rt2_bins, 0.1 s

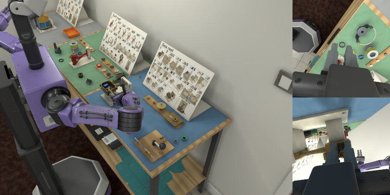R 388 -14 76, -11 90 -41, -99 -12 0, 15. L 166 696 256, 0 0 -100, 84 54 0, 17. Base. Camera -10 -1050 1043, 38 64 -67, 86 -51 0

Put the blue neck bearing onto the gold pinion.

0 128 128 128 128 128 128 215 128 128 128 128 128 128 208 128 128 128
